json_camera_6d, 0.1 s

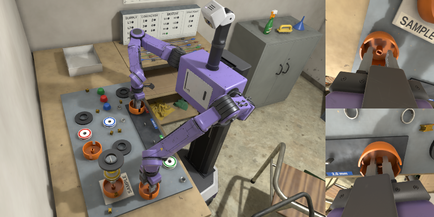R -154 -14 1492, -9 72 68, -53 -61 58, 17. L -61 347 1127, -9 73 68, -59 -59 55, 34. Base. Camera 1078, 9 -73 -68
{"right": {"position": [-0.154, -0.014, 1.492], "rotation": [-0.843, 0.311, -0.439, -0.530, -0.615, 0.584], "gripper": 0.017}, "left": {"position": [-0.061, 0.347, 1.127], "rotation": [-0.800, 0.355, -0.484, -0.593, -0.590, 0.548], "gripper": 0.034}, "base": [0.000, 0.000, 0.000]}

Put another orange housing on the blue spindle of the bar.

{"right": {"position": [-0.154, -0.009, 1.496], "rotation": [-0.844, 0.311, -0.438, -0.530, -0.615, 0.584], "gripper": 0.000}, "left": {"position": [-0.061, 0.352, 1.132], "rotation": [-0.800, 0.355, -0.484, -0.593, -0.590, 0.548], "gripper": 0.034}, "base": [0.000, 0.000, 0.000]}
